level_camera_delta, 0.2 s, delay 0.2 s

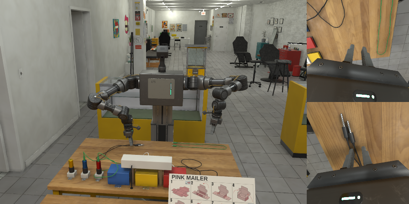R -172 915 1839, 15 99 0, -6 0 -100, 23. L 423 740 1670, -13 99 6, 43 0 90, 23. Base. Camera 943, 0 30 96, 100 0 0

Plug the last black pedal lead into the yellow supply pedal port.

R498512500500500501500 L500500500 B500500500
